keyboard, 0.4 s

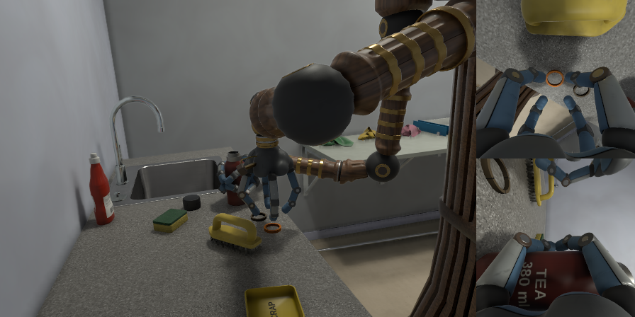R -68 363 1044, -53 0 -85, -60 -71 37, 4, tips 0 -11 169, 13 -2 169, 0 12 168, -13 -1 169. L 61 389 883, 0 100 0, -100 0 -7, 60, tips 0 40 178, 40 0 179, 0 -40 179, -40 0 179. Camera 453, -2 26 96, 100 7 0

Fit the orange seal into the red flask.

R> x4 middle -1 0 1 L> d3 f19 s1 x1 middle 0 1 0
